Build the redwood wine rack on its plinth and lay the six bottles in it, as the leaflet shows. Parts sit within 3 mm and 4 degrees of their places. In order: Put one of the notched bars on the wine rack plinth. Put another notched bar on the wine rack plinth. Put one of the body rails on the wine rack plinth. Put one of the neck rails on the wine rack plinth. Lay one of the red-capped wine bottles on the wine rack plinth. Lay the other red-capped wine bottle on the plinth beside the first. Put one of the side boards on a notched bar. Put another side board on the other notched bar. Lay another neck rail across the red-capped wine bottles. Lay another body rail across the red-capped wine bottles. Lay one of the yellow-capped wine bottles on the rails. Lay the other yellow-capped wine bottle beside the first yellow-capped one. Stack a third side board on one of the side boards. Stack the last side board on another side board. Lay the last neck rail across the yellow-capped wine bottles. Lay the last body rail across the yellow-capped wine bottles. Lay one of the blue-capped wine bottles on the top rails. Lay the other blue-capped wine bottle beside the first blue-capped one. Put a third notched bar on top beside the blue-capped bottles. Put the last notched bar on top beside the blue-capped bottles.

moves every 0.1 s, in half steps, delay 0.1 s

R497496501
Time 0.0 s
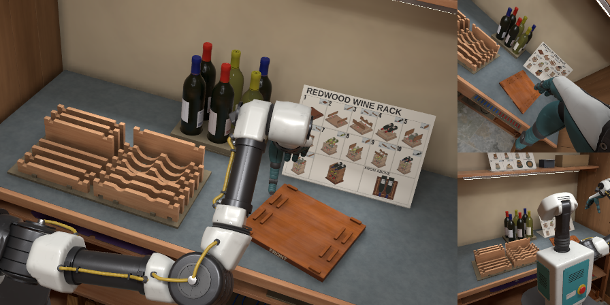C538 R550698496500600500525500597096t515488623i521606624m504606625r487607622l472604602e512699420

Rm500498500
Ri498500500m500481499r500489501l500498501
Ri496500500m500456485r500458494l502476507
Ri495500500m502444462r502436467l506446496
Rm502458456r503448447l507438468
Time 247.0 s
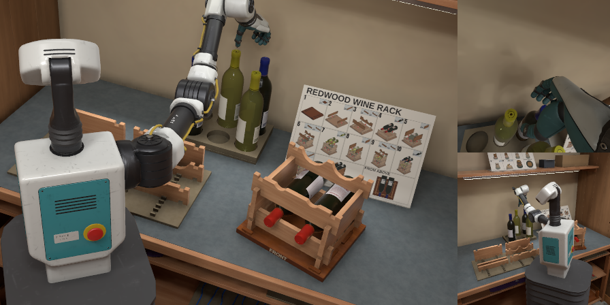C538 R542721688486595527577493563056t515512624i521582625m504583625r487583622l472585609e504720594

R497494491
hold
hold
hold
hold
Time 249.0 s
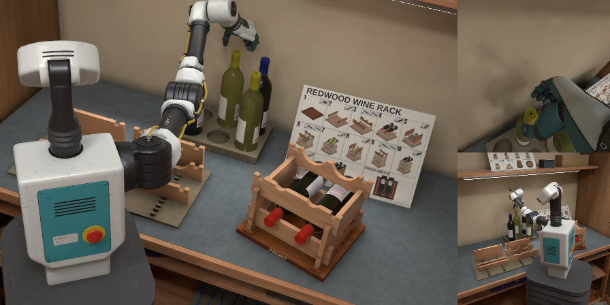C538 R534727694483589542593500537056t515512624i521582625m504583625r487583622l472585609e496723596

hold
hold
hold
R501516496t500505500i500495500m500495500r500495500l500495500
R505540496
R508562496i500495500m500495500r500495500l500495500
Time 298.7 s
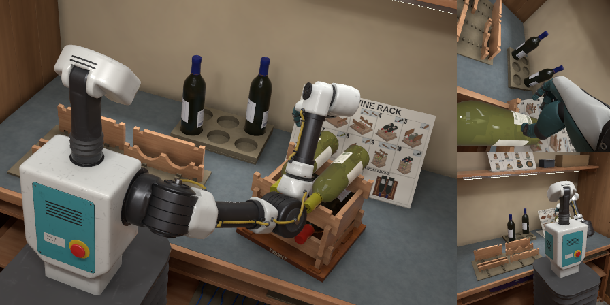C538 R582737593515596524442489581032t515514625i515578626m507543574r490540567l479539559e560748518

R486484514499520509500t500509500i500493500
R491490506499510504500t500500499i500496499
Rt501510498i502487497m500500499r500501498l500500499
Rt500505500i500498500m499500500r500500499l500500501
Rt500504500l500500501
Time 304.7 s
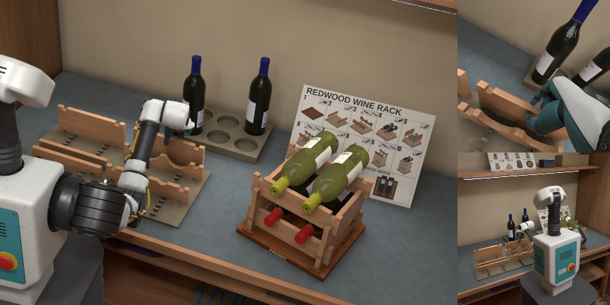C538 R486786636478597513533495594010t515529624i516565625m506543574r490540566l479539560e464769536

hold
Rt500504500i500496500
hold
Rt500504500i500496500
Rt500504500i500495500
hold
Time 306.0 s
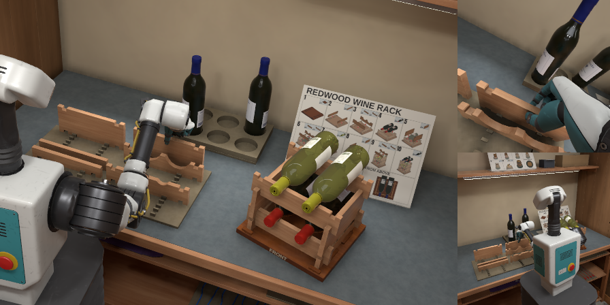C538 R486786636478597513533495594002t515534624i516558625m507543571r490540562l479540556e464769536

Rm500500497r500500497l500500498
hold
Rm500500497r500501497l500500498
Rl501499500
hold
Rr500500499
Rl501500501
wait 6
R498478499
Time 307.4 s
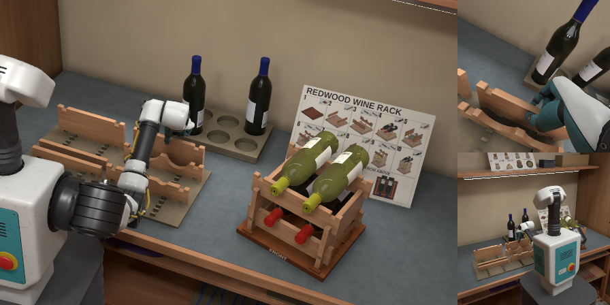C538 R486786636478597513533495594002t515534624i516558625m507544566r490541558l479539555e464769536

R498456499
R502424497501502498500
R507406493500504500500
R521390487500510500500
R537386481498516499500
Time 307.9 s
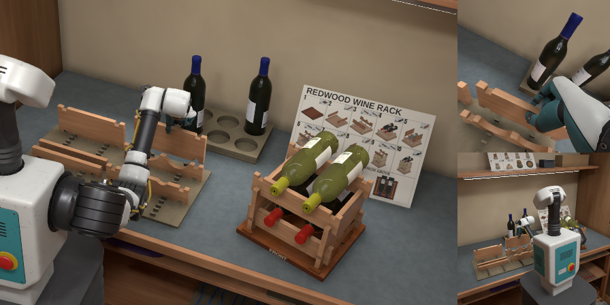C538 R488773635478597514534494594002t515534624i516558625m507544566r490541558l479539555e465766539

R551390474498522499500
R562398469500526500500
R575406464500530500500
R582414461500534500500
R586424459500536500500
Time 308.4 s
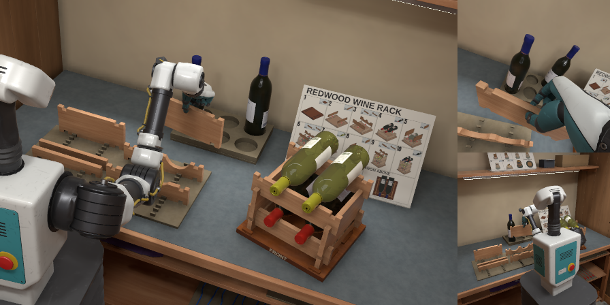C538 R502749629481597517553495585002t515534624i516558625m507544566r490541558l479539555e472757544

R589430457500538500500
R592436453498540499500
R594438450498542499500
R593444447500540500500
R595446445501540498500
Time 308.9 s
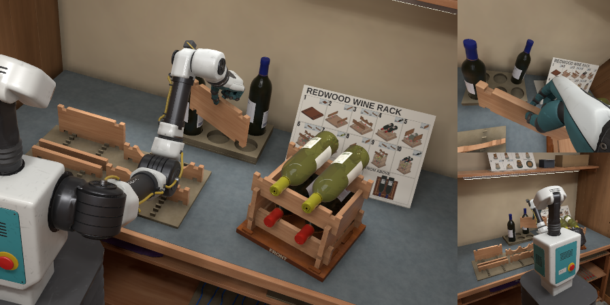C538 R525734619488597522577495564002t515534624i516558625m507544566r490541558l479539555e484749545

R594450443501538498500
R593452440498540499500
R593458437498540499500
R594460435500540500500
R593464433501538498500
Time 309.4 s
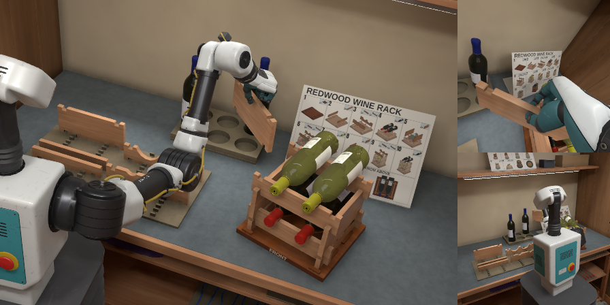C538 R548724605496597525593495536002t515534624i516558625m507544566r490541558l479539555e497741543

R596464429500538500500
R591468429498538499500
R591470429498538499500
R590474428499538497500
R591476426501538498500
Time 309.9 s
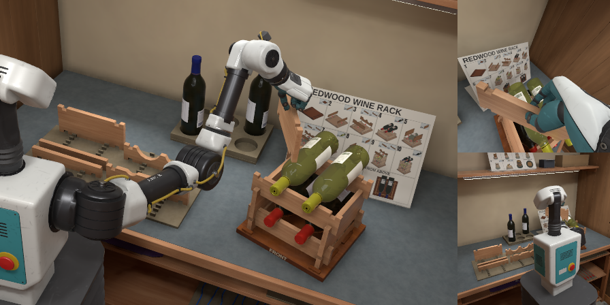C538 R572718589503597525600495505002t515534624i516558625m507544566r490541558l479539555e509733538

R593478423500540500500
R591482422500540500500
R591488422498540499500
R587496424499540497500
R586508423499542497500
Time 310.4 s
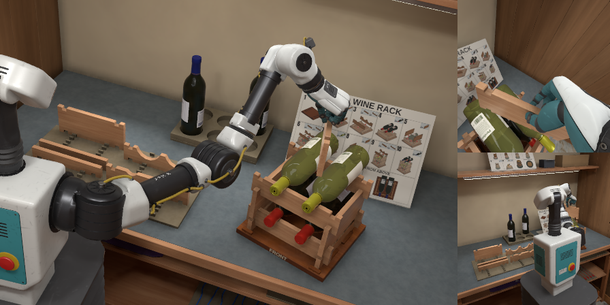C538 R595715572511597522596495473002t515534624i516558625m507544566r490541558l479539555e518725532

R581520422501542498500
R567542429500538500500
R549558441500532500500
R524566461498524499500
R507558476499514497500
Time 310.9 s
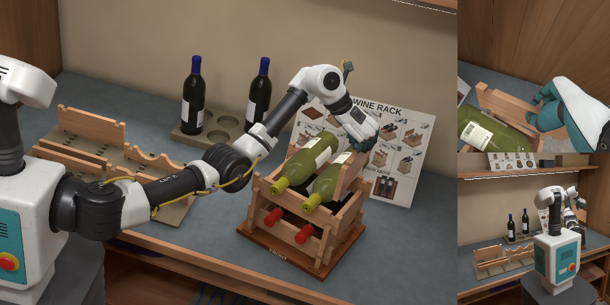C538 R612724556517597518584495445002t515534624i516558625m507544566r490541558l479539555e525721525

R496536488
R494512494500502500500
hold
hold
hold
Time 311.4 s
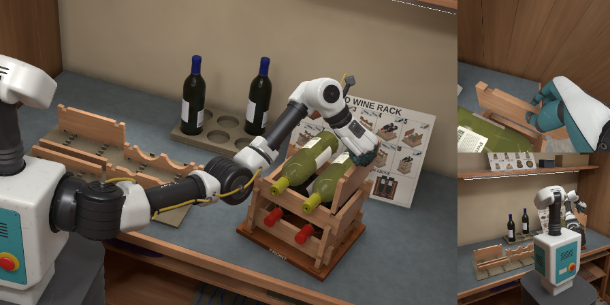C538 R613731554518597517581495442002t515534624i516558625m507544566r490541558l479539555e526728522

R497508498502502501500
R497518498504506501500
R498526496
R498522496
R497518498
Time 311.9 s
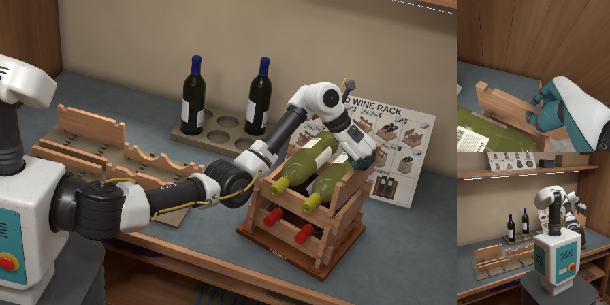C538 R613735554518597518580496439002t515534624i516558625m507544566r490541558l479539555e526730521

R497514498
R497514498
R495516497
R495518497
R497516498
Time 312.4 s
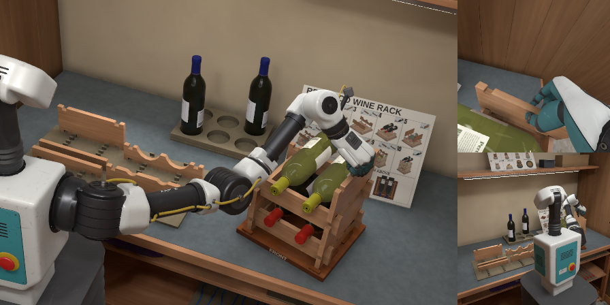C538 R613740554518597518580496440002t515534624i516558625m507544566r490541558l479539555e526734519

R497510498
R497502498
hold
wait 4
R495498497
hold
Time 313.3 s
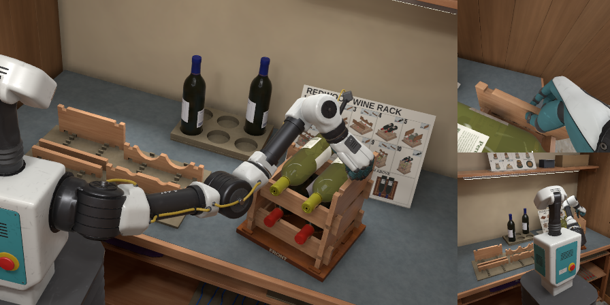C538 R613743554518597518579496439002t515534624i516558625m507544566r490541558l479539555e526736518

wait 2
Rt501505499i501495499l500500501
Rt499500500i500499500l500500501
Rt500498500i500502500l501500500
Rt500496500i500504500l501500500
hold
Ri499503500
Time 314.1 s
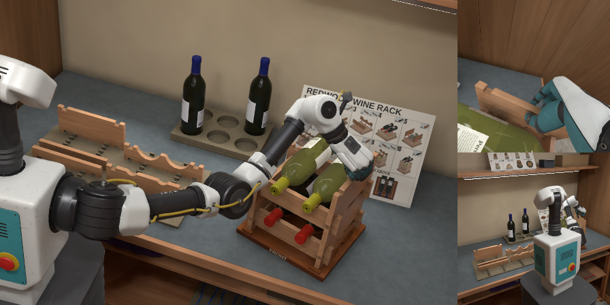C538 R613743554518597518579496439006t515531624i516561625m507544566r490541558l479539555e526736518

Ri499503500m500500502r500500502l500500502
Rt500499500m500501504r500499506l500500503
Rm500500504
Rm499501504
Rt500499500m499500502r500500503l500500502
Rm500500502
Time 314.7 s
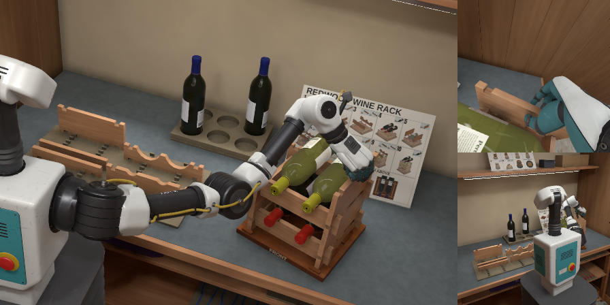C538 R613743554518597518579496439010t515529624i515565625m507544570r491540563l479539558e526736518

Rm500500502
R497492498m500500502
R497478498m500500502
R496462499m500500502
R488452507500496500500
R478456514500492500500
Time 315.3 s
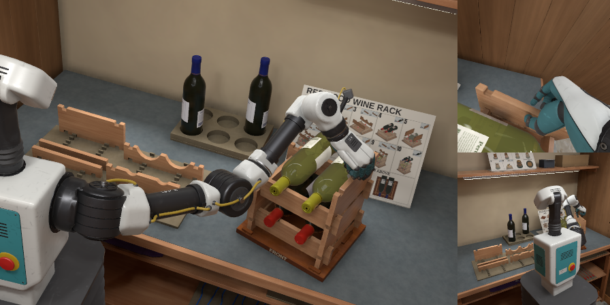C538 R613740554518597518580496439011t515529624i515565625m506544574r491540565l479539559e526734519

R456470533500482500500
R438486550501474498500
R418500568501466498500
R411508575503464499500
R405516581503462499500
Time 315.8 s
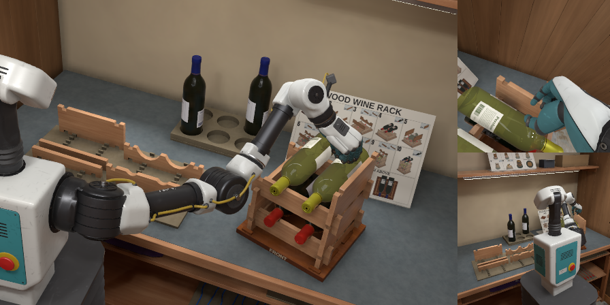C538 R602735563516596521588496453011t515529624i515565625m506544574r491540565l479539559e523737522

R405520581503460499500
R406524579500460500500
R409526578502460501500
R410530577502460501500
R411532578502458501500
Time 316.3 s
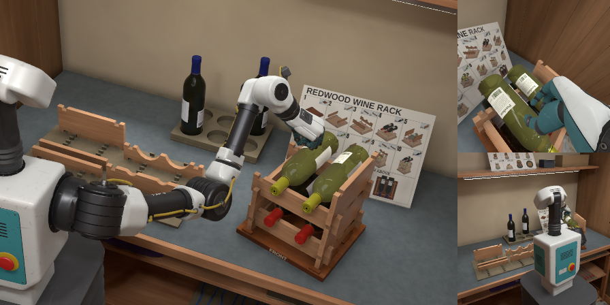C538 R580740582509596526598496483011t515529624i515565625m506544574r491540565l479539559e514748526

R411538578502458501500
R411540578502458501500
R415544573501458503500
R420544569501460503500
R433540561501466503500
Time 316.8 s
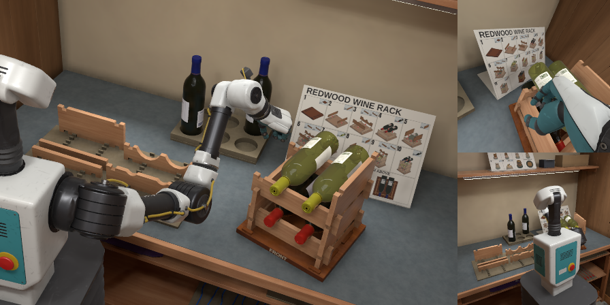C538 R559750601498596528599497517011t515529624i515565625m506544574r491540565l479539559e503756531

R447530546502474501500
R469516525500484500500
hold
hold
hold
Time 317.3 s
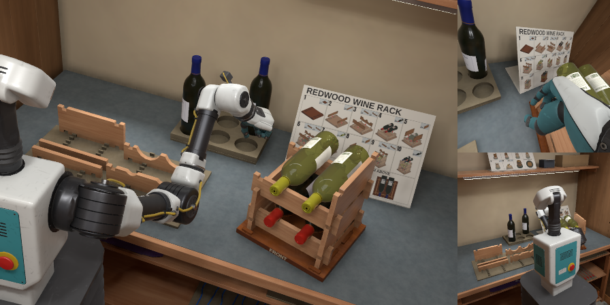C538 R548757611492596527594498535011t515529624i515565625m506544574r491540565l479539559e497759533

hold
hold
R498494499
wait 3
B500500501
B499504509
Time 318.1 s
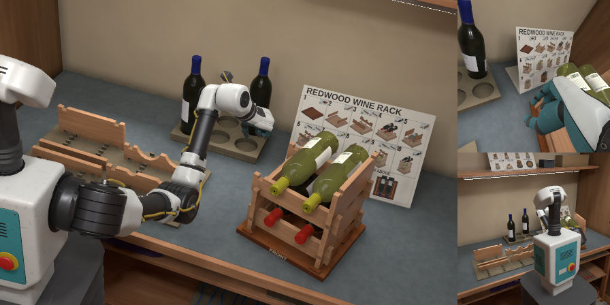C538 R549757611492596527594498535011t515529624i515565625m506544574r491540565l479539559e497759533

B496510523
B493516539
B490522553
B488526564
B487529570
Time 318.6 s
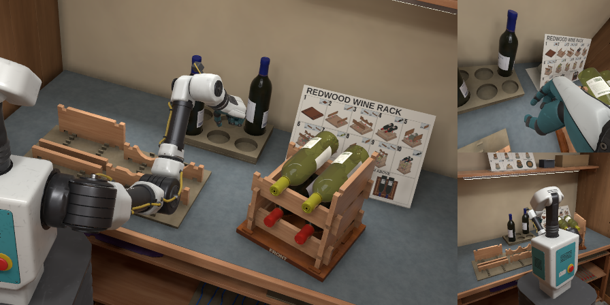C538 R523757625488596526588498547011t515529624i515565625m506544574r491540565l479539559e484759540

B486529573
B487528570
B488525564
B491521551
B493515538
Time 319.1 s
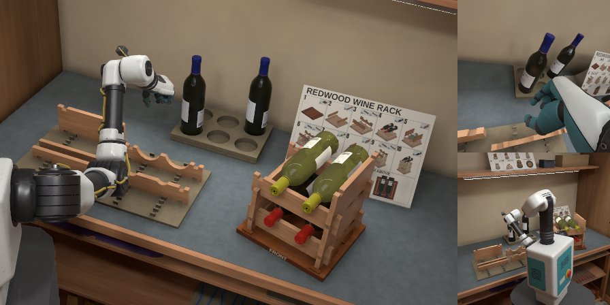C538 R468757643483596522574498567011t515529624i515565625m506544574r491540565l479539559e452759551

B497508521
hold
hold
hold
hold
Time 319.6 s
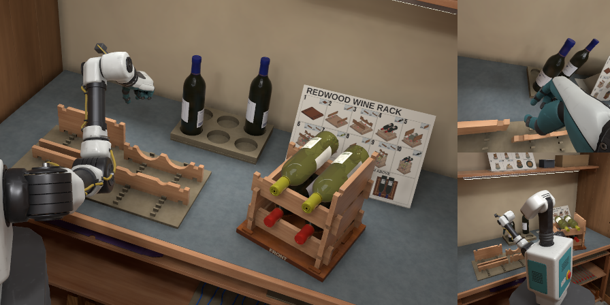C538 R457757645481596521571498571011t515529624i515565625m506544574r491540565l479539559e442759553

hold
hold
hold
hold
hold
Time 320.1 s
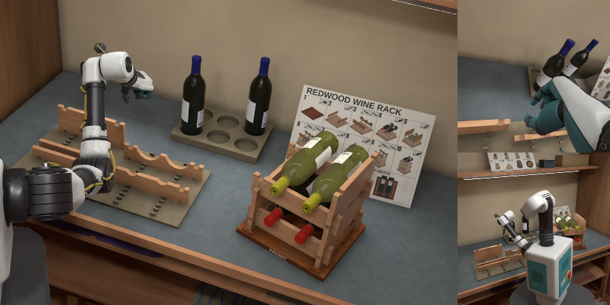C538 R457757645482596521571498571011t515529624i515565625m506544574r491540565l479539559e442759553

hold
hold
R483504503500494500500
R467514509501488498500
R443528520501480498500
R427536526501474496500
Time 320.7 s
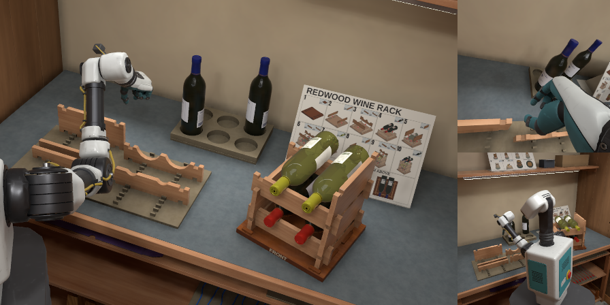C538 R454758646481596521568498573011t515529624i515565625m506544574r491540565l479539559e440760553

R413544533501468496500
R404550535502466497500
R402550535501466498500
R407548534501466498500
R419540530502470497500
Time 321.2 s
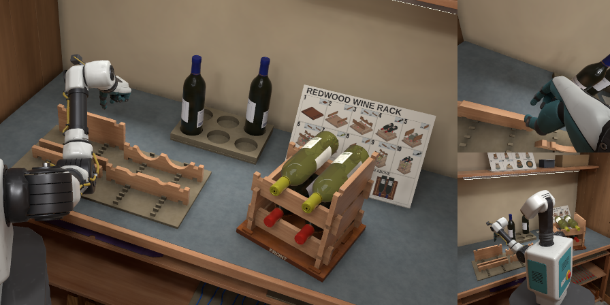C538 R434770653479596516548496588011t515529624i515565625m506544574r491540565l479539559e430761552

R437532522502476497500
R461518512
hold
hold
hold
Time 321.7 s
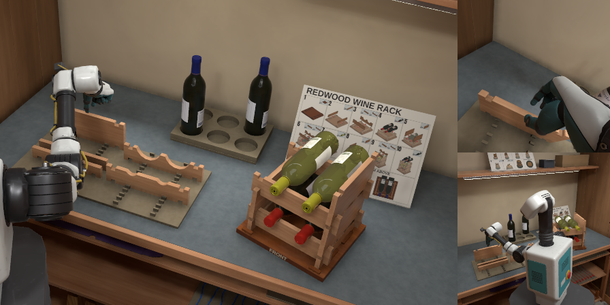C538 R421777659478597513533495594011t515529624i515565625m506544574r491540565l479539559e423759553

hold
R499506497
R499518497
R499530497
R499532497
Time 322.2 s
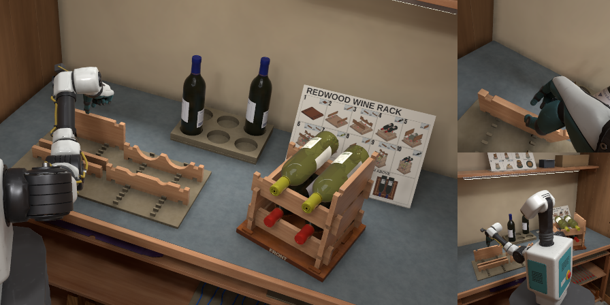C538 R422779658478597513533495594011t515529624i515565625m506544574r491540565l479539559e423759553

R499532497
R499526497
R499514497
R498504496
hold
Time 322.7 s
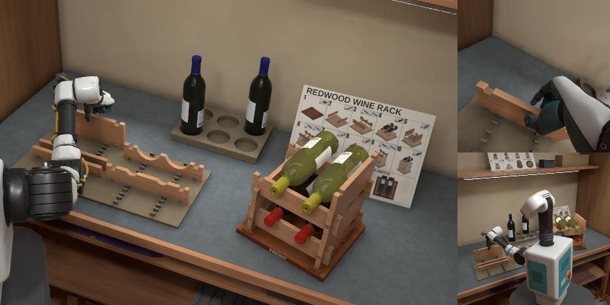C538 R422786659478597513533495594011t515529624i515565625m506544574r491540565l479539559e424762551

R497496498500498500500
hold
hold
R499496497
Rt500504500i501495500
hold
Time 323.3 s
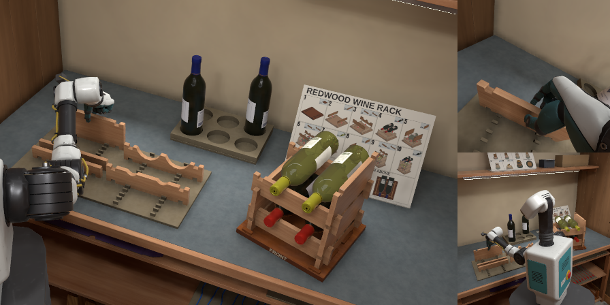C538 R422786659478597513533495594011t515529624i515565625m506544574r491540565l479539559e424762551

Ri501495500
Rt500503500i500495500
Rt500503500i500495500
Rt500501501i500499500
Rt500503499i501496498m500500499
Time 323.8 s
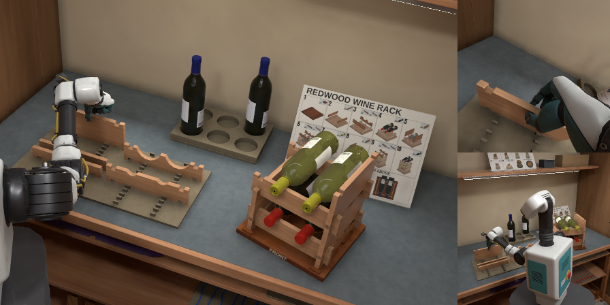C538 R422786658478597513533495594004t515533624i516559626m506544574r491540565l479539559e424762551

Rt500507498i501492497m500500497r499501498l500500498
Rt500509497i501490497r500500497l501500497
Rt500510497i501490497m500500497
Rt501510497m500500497r500500497l501501497
Rm500500497r500500497
Rm500500497l500500498
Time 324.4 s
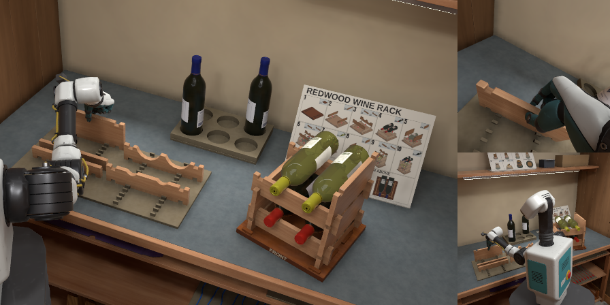C538 R422786658478597513533495594002t515533624i516558625m506544571r491540562l479539556e424762551

Rm500500497r500500497l500500498
hold
Rm500500497r500501498l501499501
Rm500500498l501500501
Rl501500501
Rl501499501
Rl501499501
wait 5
R499478497
R502458497500502500500
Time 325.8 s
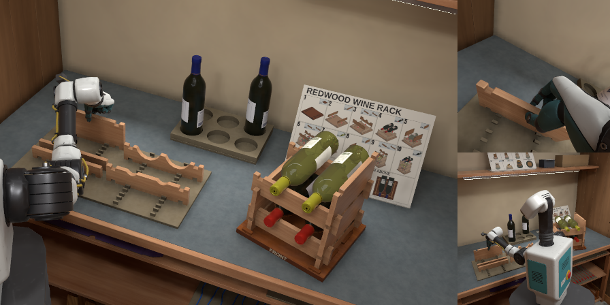C538 R422786658478597513533495594003t515533624i516558625m507544565r491541558l480539555e424762551

R516436494500506500500
R536426490500512500500
R565422486500520500500
R586428480500524500500
R602434477500530500500
